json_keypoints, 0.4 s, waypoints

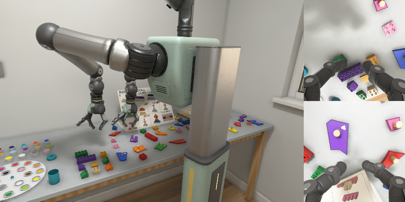R 441 -2 91, 3 4 -100, 62 78 6, 24, tips 0 -22 145, 23 103 129, 0 20 147, -23 103 129. L 444 223 145, 5 3 -100, -82 -57 -6, 24, tips 0 22 145, 23 -100 131, 0 -20 146, -23 -100 131. Base. Camera -459 695 608, 68 -67 -30, -70 -71 3
{"right": {"points": [436.7, -7.5, 210.6, 426.9, -19.3, 89.6, 454.4, 15.2, 92.0], "thumb": [0.0, -21.9, 145.2], "index": [23.0, 102.8, 128.7], "middle": [0.0, 20.0, 146.5], "ring": [-23.0, 102.7, 128.7]}, "left": {"points": [438.0, 219.3, 264.3, 425.8, 210.4, 143.3, 461.4, 235.5, 145.7], "thumb": [0.0, 21.7, 144.9], "index": [23.0, -100.1, 131.5], "middle": [0.0, -19.6, 146.5], "ring": [-23.0, -100.1, 131.5]}, "base": [0.0, 0.0, 0.000]}

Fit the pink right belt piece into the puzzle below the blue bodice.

{"right": {"points": [439.5, 1.4, 209.7, 430.6, -11.2, 88.7, 455.1, 25.2, 91.1], "thumb": [0.0, -21.8, 145.3], "index": [23.0, 102.8, 128.6], "middle": [0.0, 20.1, 146.5], "ring": [-23.0, 102.8, 128.6]}, "left": {"points": [435.7, 227.9, 261.3, 423.9, 218.1, 140.3, 457.7, 245.6, 142.7], "thumb": [0.0, 22.2, 145.1], "index": [23.0, -103.0, 128.6], "middle": [0.0, -20.0, 146.6], "ring": [-23.0, -103.0, 128.6]}, "base": [0.1, 0.3, 0.000]}
